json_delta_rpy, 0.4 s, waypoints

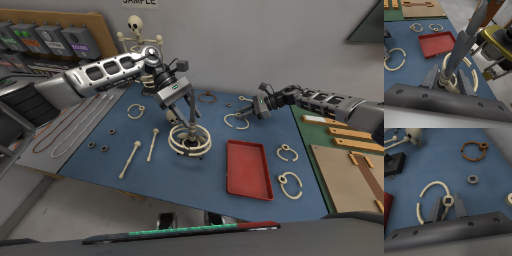R 527 -262 18, 18 74 -64, 97 -23 0, 26. L 384 -23 162, -55 -54 -64, -70 72 0, 45. Base. Head -4 53. Camera 114 -5 471, 60 -4 -80, -6 -100 0

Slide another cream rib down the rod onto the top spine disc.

{"right": {"position": {"x": -4.8, "y": 7.4, "z": 42.1}, "rotation": {"roll": 0.4, "pitch": 0.4, "yaw": 0.8}, "grip": 0.15}, "left": {"position": {"x": 20.0, "y": 22.1, "z": 18.1}, "rotation": {"roll": -0.1, "pitch": -0.1, "yaw": 0.9}}, "base": {"forward": 0.0, "left": 0.1, "turn_left": 0.0}, "head": {"pan": 0.0, "tilt": -1.0}}
